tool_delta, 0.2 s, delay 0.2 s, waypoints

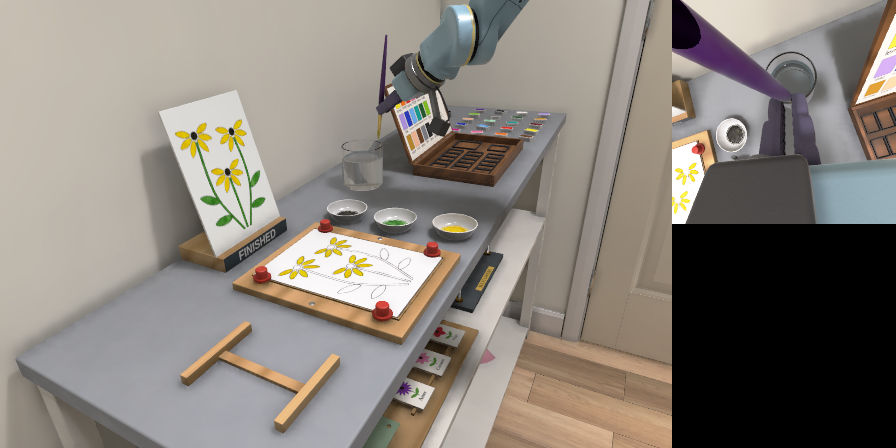R 78 193 867, -59 63 51, 65 -1 76, 7. Camera 355, -2 44 90, 100 5 0

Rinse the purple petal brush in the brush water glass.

R510499514500500500493
